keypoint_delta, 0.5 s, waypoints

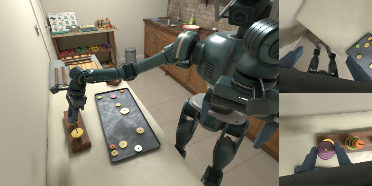R -309 508 529, -30 93 -21, -57 0 82, 44. L 211 286 257, 0 100 0, -80 0 60, 110. Base. Camera 690, 0 57 82, 100 0 0

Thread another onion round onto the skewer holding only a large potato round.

R500527500496500504502500496 L500500500
